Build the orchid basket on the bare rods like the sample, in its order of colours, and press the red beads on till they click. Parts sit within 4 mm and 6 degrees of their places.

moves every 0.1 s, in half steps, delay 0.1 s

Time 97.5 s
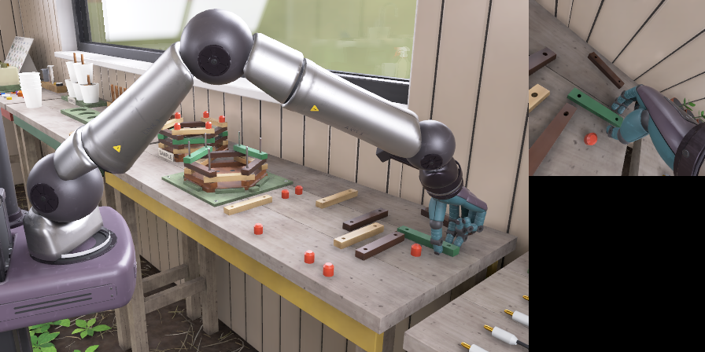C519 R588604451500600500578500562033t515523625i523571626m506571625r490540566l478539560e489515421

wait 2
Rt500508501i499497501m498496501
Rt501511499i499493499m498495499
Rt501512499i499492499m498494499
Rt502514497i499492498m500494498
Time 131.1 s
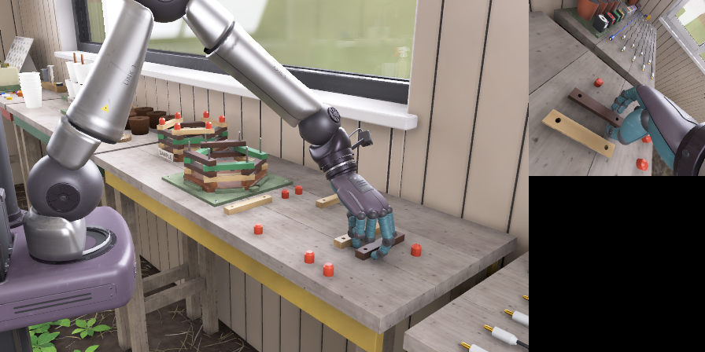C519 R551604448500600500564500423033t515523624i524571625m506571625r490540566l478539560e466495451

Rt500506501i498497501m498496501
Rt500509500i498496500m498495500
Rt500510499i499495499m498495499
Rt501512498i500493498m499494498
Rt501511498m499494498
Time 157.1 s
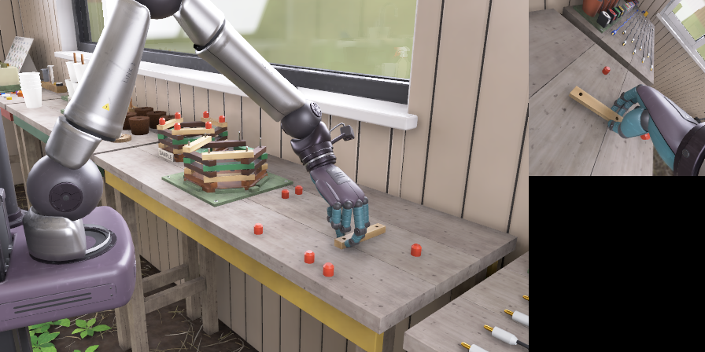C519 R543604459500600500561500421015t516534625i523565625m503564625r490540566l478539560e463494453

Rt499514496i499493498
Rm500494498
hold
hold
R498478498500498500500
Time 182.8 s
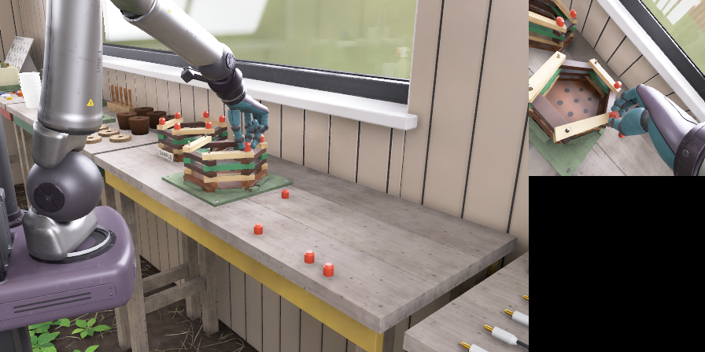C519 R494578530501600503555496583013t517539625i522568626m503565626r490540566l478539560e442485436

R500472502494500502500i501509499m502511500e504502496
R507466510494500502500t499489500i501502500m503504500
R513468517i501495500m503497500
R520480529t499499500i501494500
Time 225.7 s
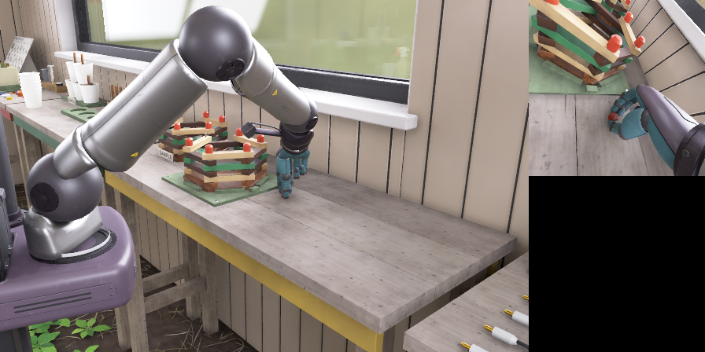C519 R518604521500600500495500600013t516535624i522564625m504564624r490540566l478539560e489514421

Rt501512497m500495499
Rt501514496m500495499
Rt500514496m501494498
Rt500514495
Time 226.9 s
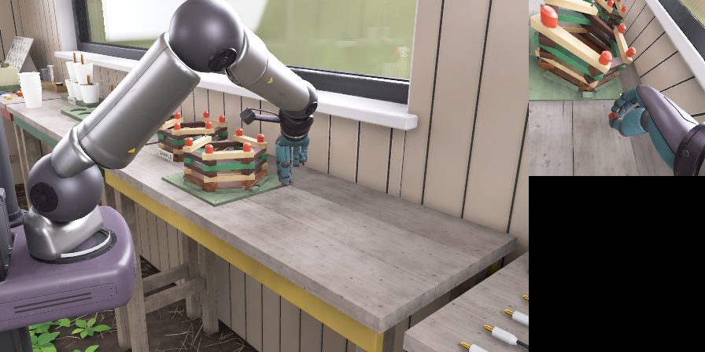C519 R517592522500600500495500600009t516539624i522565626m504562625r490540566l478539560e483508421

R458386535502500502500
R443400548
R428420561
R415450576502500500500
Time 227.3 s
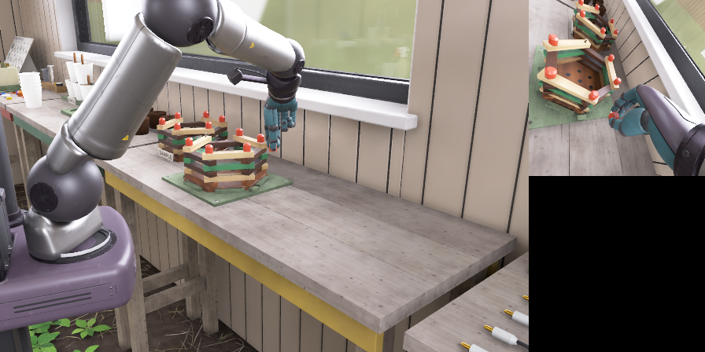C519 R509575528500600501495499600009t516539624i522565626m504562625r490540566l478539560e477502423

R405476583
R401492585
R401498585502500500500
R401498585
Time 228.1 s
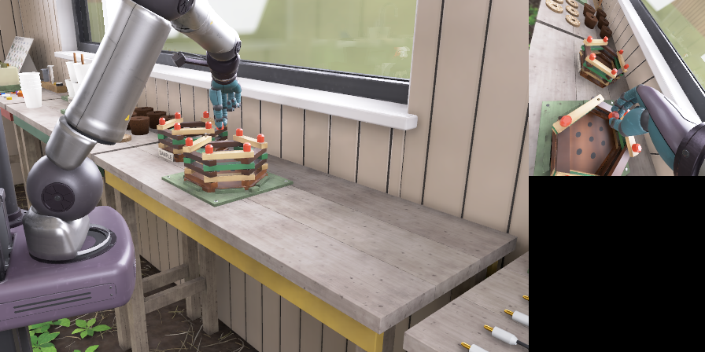C519 R476571559499600503495497600009t516539624i522565626m504562625r490540566l478539560e467494445

R451512539e491502539
R475510520
R488506507502500500500
hold
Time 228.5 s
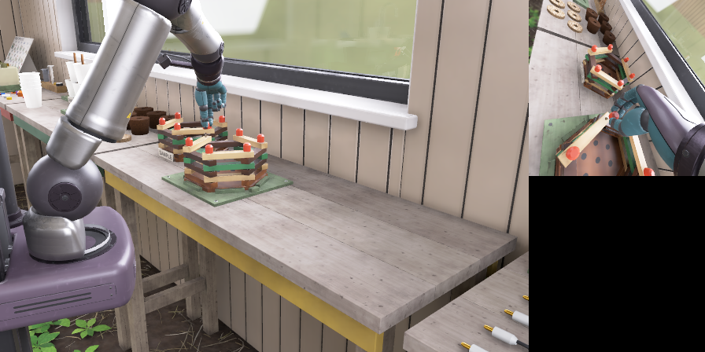C519 R467573566499600503495497600009t516539624i522565626m504562625r490540566l478539560e465495453

hold
hold
R500508496
R500520496
R500528496
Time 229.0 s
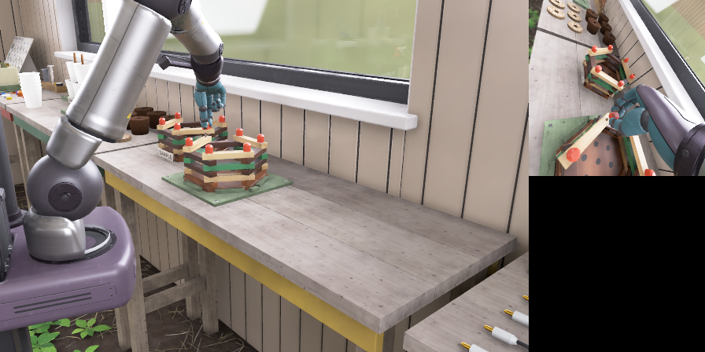C519 R467573566499600504495496600009t516539624i522565626m504562625r490540566l478539560e465495453

R498526498
R498516498
hold
hold
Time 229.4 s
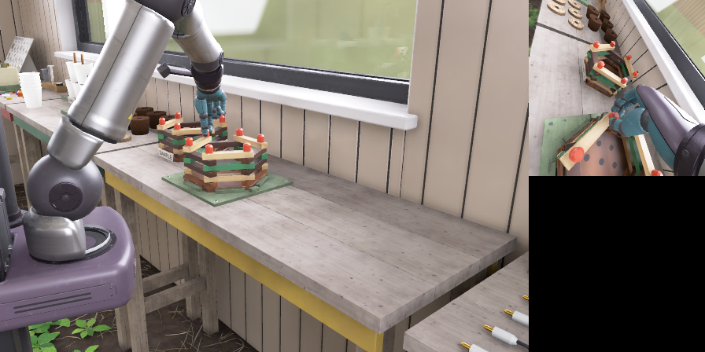C519 R467578566499600504495496600009t516539624i522565626m504562625r490540566l478539560e466496454

Rt500511496i499495499m500495498
Rt500504499i500498500m500498500
R500496498t500499500i500501500m500501500
R500492498500500498500t500497500i500503500m500503500
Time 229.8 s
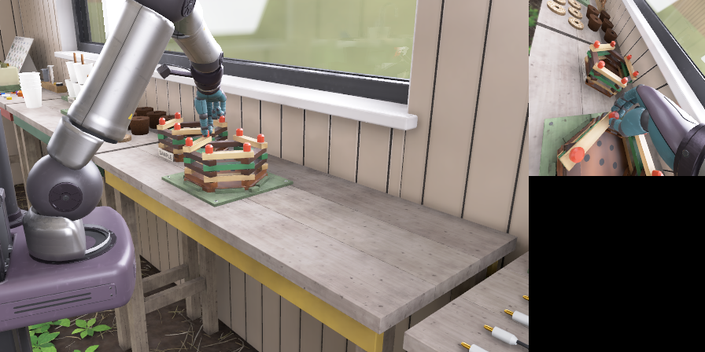C519 R467578566499600504495496600011t516538625i522566626m504562625r490540566l478539560e466496454

R498482498496500498500t500495500i500505500m500505500
R498472500494500498500t499485500i500510500m501511500
R499466510494500498500t499487500i501505500m502506500
R499468520t499492500i501499500m502502500
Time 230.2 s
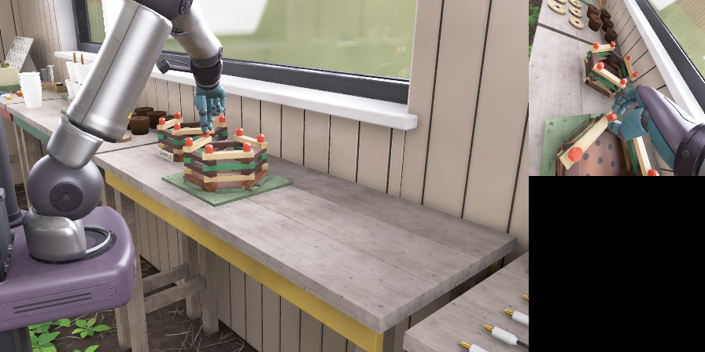C519 R467575566500600501495499600029t515528625i522573626m504570625r490540566l478539560e465495454

R498480532
R497494538
R498508528
R499516512i501499500
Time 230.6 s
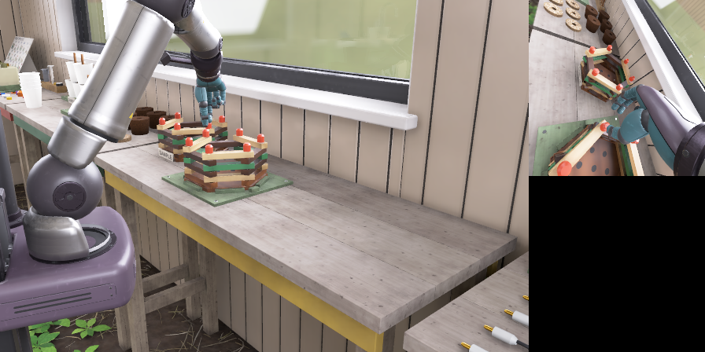C519 R467572572500600500495500600032t515524625i523570626m506570625r490540566l478539560e465496459

R498522502
R498524498
R500530498
R502536498
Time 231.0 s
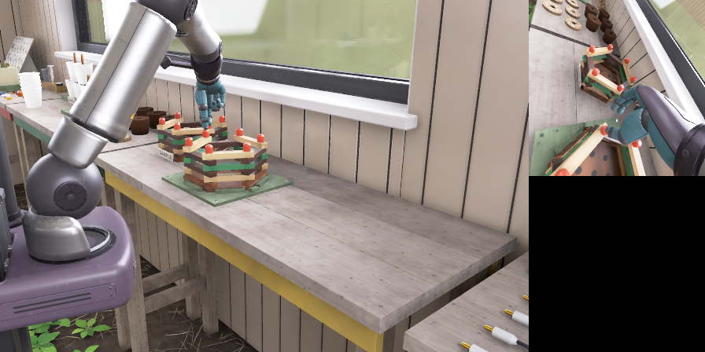C519 R467574573500600500495500600033t514522625i524570626m506570625r490540566l478539560e466497461

R502536496t501502500
Rt501503500
hold
Rt501503500
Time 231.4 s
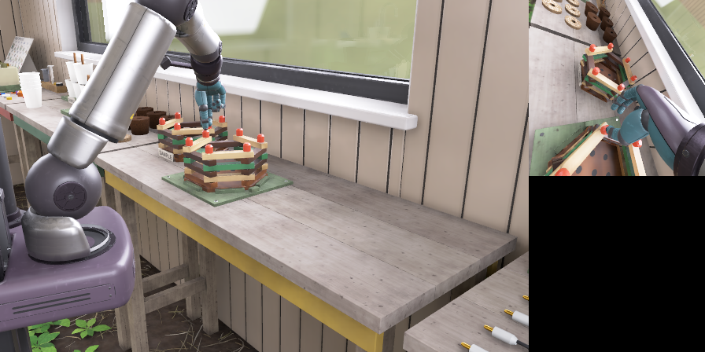C519 R467575573501600499495501600032t515523624i524570626m506570625r490540566l478539560e466497462

hold
R500530498t501496501i500507499m500506500
R500512498t501481501i500519499m500518500
R500490498t501477501i500518500m500518500
R500468496t501475500
R497444490t500487499
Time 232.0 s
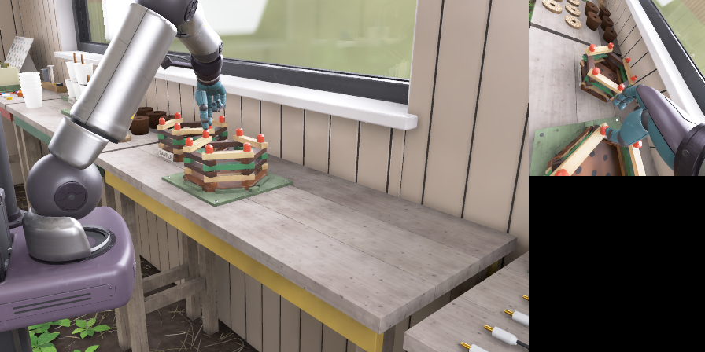C519 R467575573500600498495502600059t515511625i524586625m506585626r490540566l478539560e466498462

R490430467t499500500
R482428441t499505500
R472430416
R467436402t500503500e434458408
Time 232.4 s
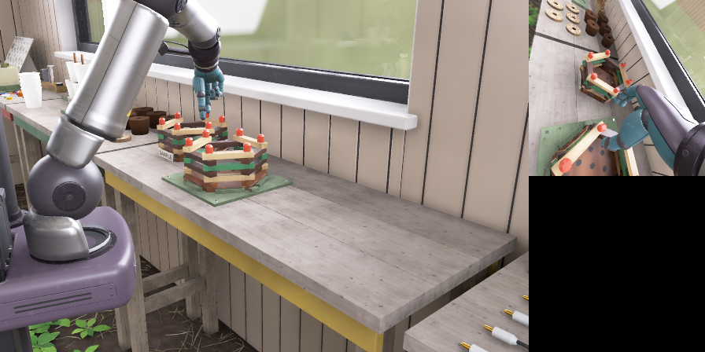C519 R466565569500600500495500600073t515501624i524589626m506589625r490540566l478539560e462493455

R467442398e418462409
R469446404e393464423
R473458422e384470448
R478470443e392480473
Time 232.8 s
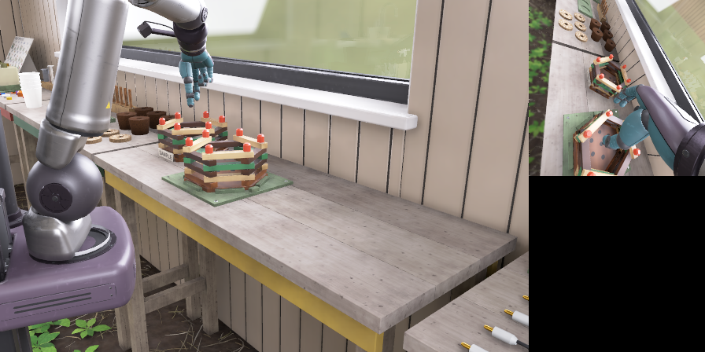C519 R461554552501600501495499600070t515504624i524589626m506589625r490540566l478539560e447486439

R488484467
hold
hold
hold
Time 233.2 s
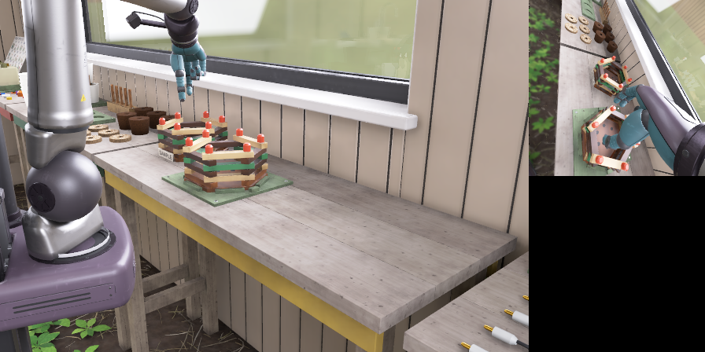C519 R458550545501600500495500600070t515504624i524589626m506589625r490540566l478539560e432483436

hold
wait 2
R500500496
hold
hold
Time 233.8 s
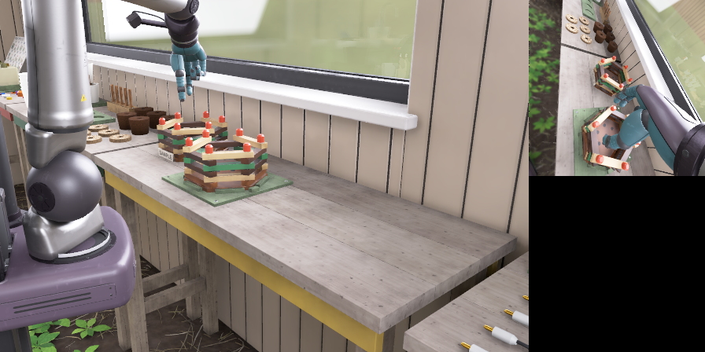C519 R458550545500600500495500600070t515504624i524589626m506589625r490540566l478539560e432483436

R500498496
hold
hold
hold
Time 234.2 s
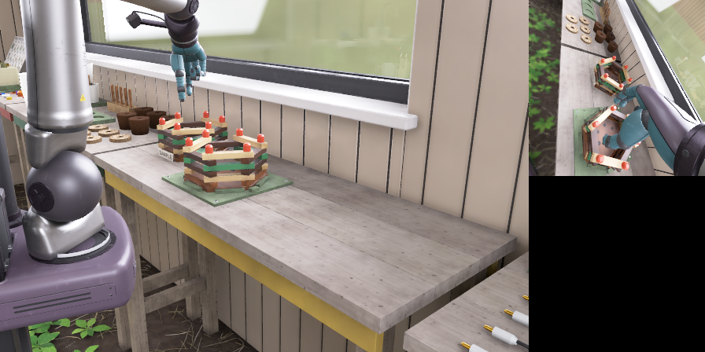C519 R458550544500600500495500600070t515504624i524589626m506589625r490540566l478539560e432483436

hold
hold
hold
hold
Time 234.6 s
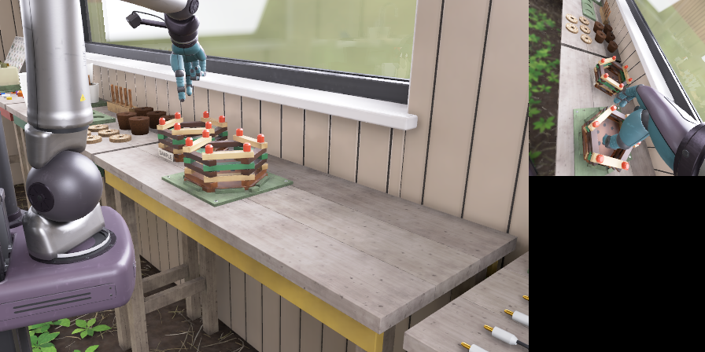C519 R458550544500600500495500600070t515504624i524589626m506589625r490540566l478539560e431483436

hold
hold
hold
hold
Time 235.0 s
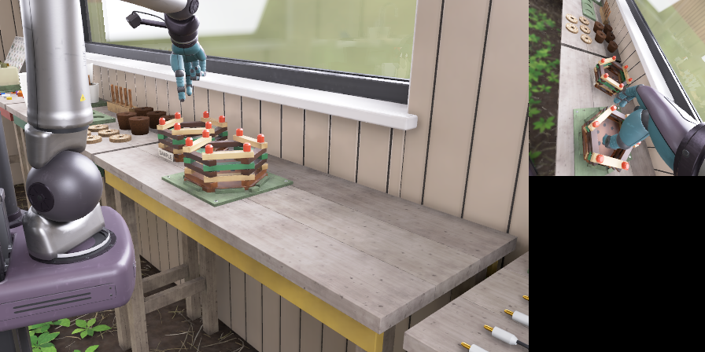C519 R458550544500600500495500600070t515504624i524589626m506589625r490540566l478539560e431483436

done
